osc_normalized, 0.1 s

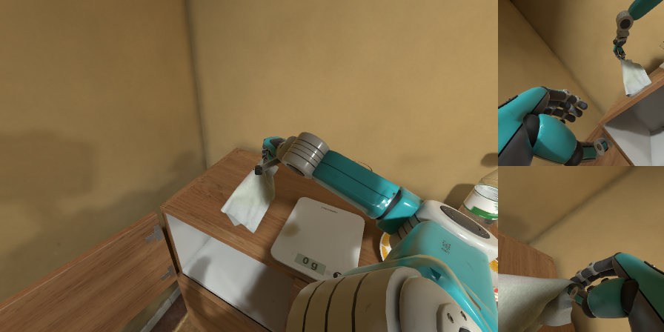R 273 -479 957, 37 -32 -87, 65 -58 49, 0, tips 10 31 80, 13 39 82, 3 40 82, -8 35 81, -18 36 72. L 290 -9 860, 8 -82 -56, -27 52 -81, 34, tips 10 -9 82, 14 -53 83, 2 -53 83, -8 -54 80, -18 -55 72. Head -60 33. Camera 90 -79 1224, 42 -73 -55, -87 -50 0

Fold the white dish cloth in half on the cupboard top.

[0.000, 0.000, 0.000, 0.000, 0.000, 0.000, 1.00, 0.000, 0.000, 0.000, 0.000, 0.000, 0.000, 0.000, 0.000, 0.000, 0.000, 0.000, 0.000, 0.000, 0.000, 0.000, 0.000, 0.000, 0.000, 0.000, 0.000, 0.000, -0.09, 0.000, 0.000, 0.000, 0.000, 0.000, 0.000, 0.000, 0.000, 0.000, 0.000, 0.000, 0.000, 0.000, 0.000, 0.000, 0.000, 0.000]
